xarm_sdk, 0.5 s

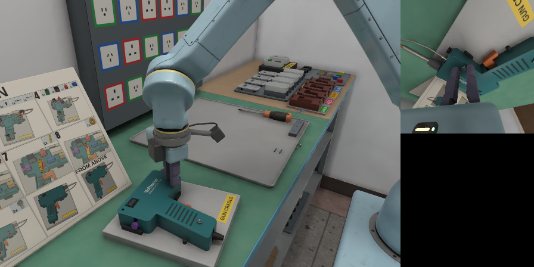R 496 189 68, 0 0 -100, -92 40 0, 14. Base. Camera 199 555 414, 48 -75 -46, -84 -55 1
arm.set_servo_cartesian([495.9, 188.8, 68.4, -179.8, -0.1, -113.8])
arm.set_gripper_position(168)
base.move(0.0, 0.0, 0.0)

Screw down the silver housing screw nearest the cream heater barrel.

arm.set_servo_cartesian([496.3, 182.2, 67.3, -179.9, -0.2, -49.0])
base.move(0.0, -0.1, 0.0)
